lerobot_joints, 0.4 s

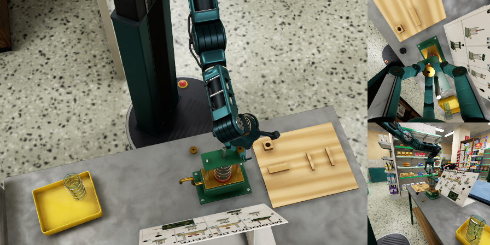R joints 55 50 37 33 -111 57, 413 -376 242, 0 0 -100, -29 -96 0, 21, tips 0 -18 152, 17 10 152, -17 10 152. Torso joints 841. Base. Camera 599 -1050 1668, -23 42 -88, 90 42 -4
{"j1.pos": 54.8, "j2.pos": 49.6, "j3.pos": 37.5, "j4.pos": 32.8, "j5.pos": -110.9, "j6.pos": 57.3, "grip.pos": 14, "thumb_x.pos": 0.0, "thumb_y.pos": -18.5, "thumb_z.pos": 152.3, "index_x.pos": 16.5, "index_y.pos": 9.5, "index_z.pos": 152.2, "middle_x.pos": -16.6, "middle_y.pos": 9.6, "middle_z.pos": 152.0, "t1.pos": 841.3, "forward.pos": 0.0, "left.pos": 0.0, "turn_left.pos": 0.0}

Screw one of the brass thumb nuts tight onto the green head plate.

{"j1.pos": 54.7, "j2.pos": 50.0, "j3.pos": 36.1, "j4.pos": 32.6, "j5.pos": -110.1, "j6.pos": 56.9, "grip.pos": 4, "thumb_x.pos": 0.0, "thumb_y.pos": -5.4, "thumb_z.pos": 146.3, "index_x.pos": 0.7, "index_y.pos": 0.2, "index_z.pos": 143.8, "middle_x.pos": -1.6, "middle_y.pos": -0.4, "middle_z.pos": 144.0, "t1.pos": 841.3, "forward.pos": 0.0, "left.pos": 0.0, "turn_left.pos": 0.0}
